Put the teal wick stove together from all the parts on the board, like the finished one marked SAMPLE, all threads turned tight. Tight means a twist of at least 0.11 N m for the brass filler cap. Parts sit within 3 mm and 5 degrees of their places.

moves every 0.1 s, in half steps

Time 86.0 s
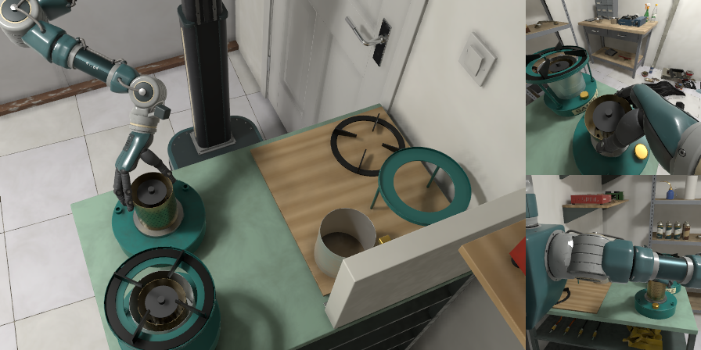C557 R439763406539580454423502436095t515492624i521605624m504599626r488597621l472598606e369707482

hold
R500504503
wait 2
Rt499526503
Rt499513502i499491502m500494500
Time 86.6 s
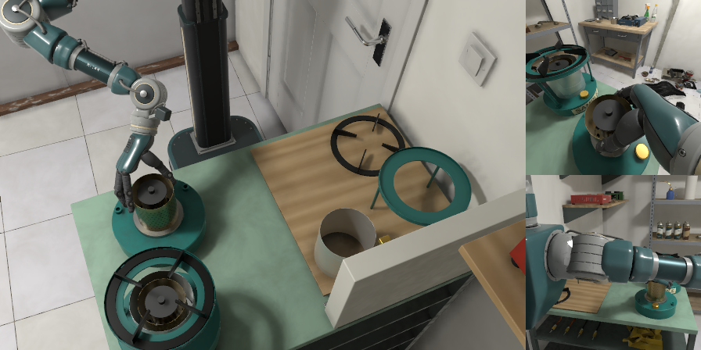C557 R439764406539580454423501436095t516492624i521605624m504598626r488597621l472598606e370708482

Rt500501500i500499500m500500501
Rt500499500i500502499m500501500r500501500l500501500
Rt500499500m500502500r500502500l500502499
Rt500499501i500503499m500502500r500503500l500502499
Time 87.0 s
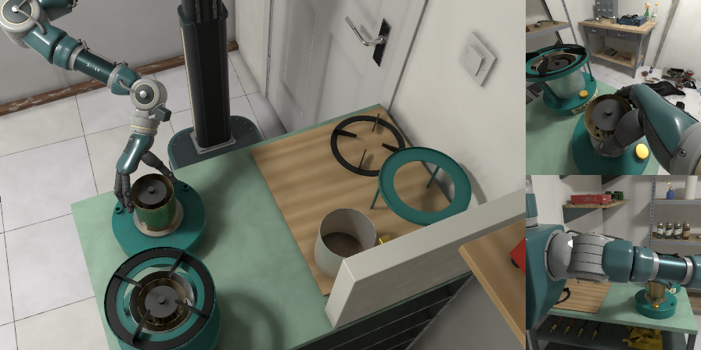C557 R439764406539580454423502436096t516488623i522606624m504601626r488599622l472598606e370708482

Rt500499500i500503498m500503500r500504500l500503498
Rt499494497i500508495m500509497r500512497l500508495
Rt499495497i499510494m500509497r500511497
Rt498496497i499506497l500507496
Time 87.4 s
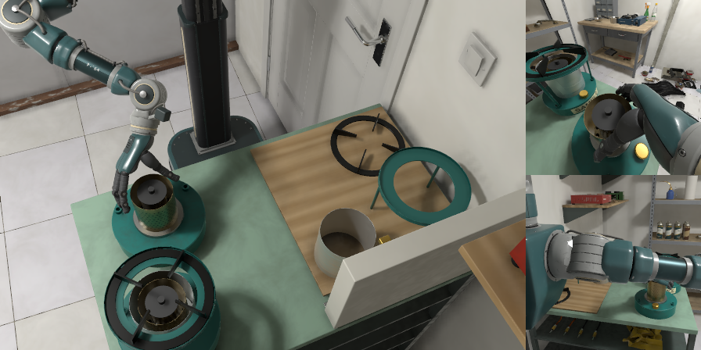C557 R439764406539580454423502437096t516479619i521616618m504610624r487610619l473603603e369708482

Rt499498498i499500500m500503499
Ri500496502
Rt499500499i500495503l500504497
R503490503t500502501
